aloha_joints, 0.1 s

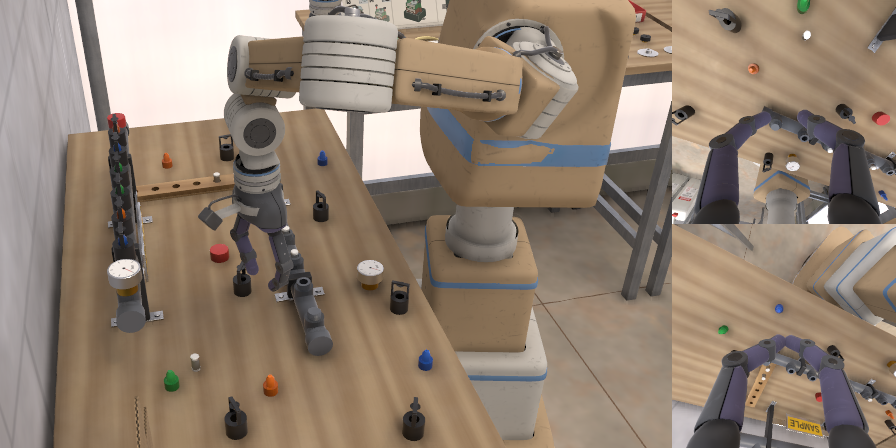R joints 123 42 -116 135 -71 14 53, 289 -267 180, 0 0 -100, -61 79 0, 0, tips 0 -6 145, 0 8 146. L joints 120 40 -125 116 -67 13 -65, 356 297 151, -1 0 -100, 69 -72 0, 30, tips 0 24 146, 0 -23 147. Torso joints 563. Base. Camera 239 1190 840, 2 -83 -56, -100 -2 1
[2.086, 0.697, -2.189, 2.019, -1.161, 0.228, -1.131, 0.24, 0.000, 0.024, 0.146, 0.000, -0.023, 0.147, 2.139, 0.734, -2.017, 2.362, -1.239, 0.244, 0.925, 0.00, 0.000, -0.006, 0.145, 0.000, 0.008, 0.146, 0.563, 0.000, 0.000, 0.000]

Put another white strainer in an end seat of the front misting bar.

[2.025, 0.631, -2.206, 1.709, -1.163, 0.298, -1.207, 0.25, 0.000, 0.024, 0.146, 0.000, -0.024, 0.146, 2.140, 0.734, -2.017, 2.363, -1.239, 0.245, 0.925, 0.00, 0.000, -0.003, 0.144, 0.000, 0.004, 0.145, 0.563, 0.000, 0.000, 0.000]
